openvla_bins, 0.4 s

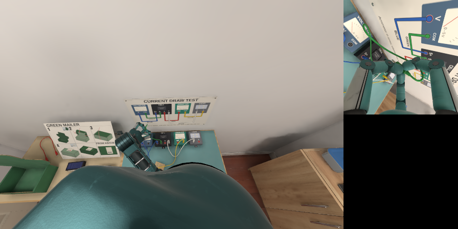R -165 94 717, 31 -28 91, 64 -64 -42, 5, tips 0 -4 131, 11 6 137, -13 8 138. Base. Head 31 54. Camera 887, 0 -58 -81

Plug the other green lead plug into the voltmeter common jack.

119 166 175 100 134 119 0 128 128 128 128 128 128 128 128 128 128 128 128 128 128
